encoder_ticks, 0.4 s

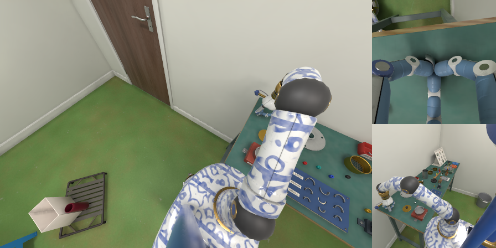R joints -22 44 -24 83 20 58 30, 595 62 4, 0 0 -100, 80 -60 0, 3, tips 0 -10 133, 8 5 134, -8 5 134. Torso joints 419. Base. Camera -6 189 625, 40 28 -87, 58 -82 0
1799,2546,1776,2988,2271,2706,2388,3,0,-10,133,8,5,134,-8,5,134,419,0,0,2048

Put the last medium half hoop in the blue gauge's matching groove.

1797,2536,1773,2983,2267,2720,2391,0,0,-5,130,2,1,129,-3,2,129,419,0,0,2048
